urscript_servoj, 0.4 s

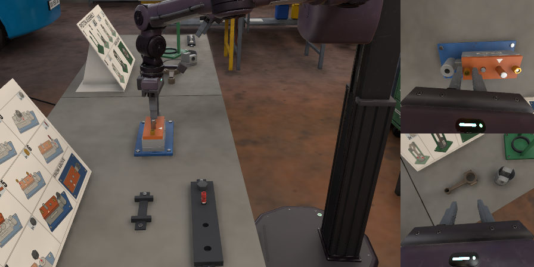R joints 75 86 -77 128 -71 -31 -33, 463 -370 200, 51 -19 -84, -34 -94 0, 45. L joints 88 23 -107 67 -72 5 134, 574 157 77, 0 0 -100, 2 100 0, 21. Torso joints 782. Base. Camera 369 1248 576, 5 -89 -46, -100 -6 0
servoj([1.3033, 1.4944, -1.3484, 2.2277, -1.2413, -0.5464, -0.5845]) # right
rq_move(151) # right
servoj([1.5311, 0.4090, -1.8664, 1.1704, -1.2637, 0.0845, 2.3315]) # left
rq_move(206) # left
set_torso([0.782])
set_base([0.000, 0.000, 0.0000])

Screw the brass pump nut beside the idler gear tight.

servoj([1.3036, 1.4933, -1.3482, 2.2282, -1.2428, -0.5470, -0.5829]) # right
servoj([1.5358, 0.4094, -1.8747, 1.1723, -1.2591, 0.0912, 2.2804]) # left
rq_move(255) # left
set_base([0.000, 0.000, 0.0003])
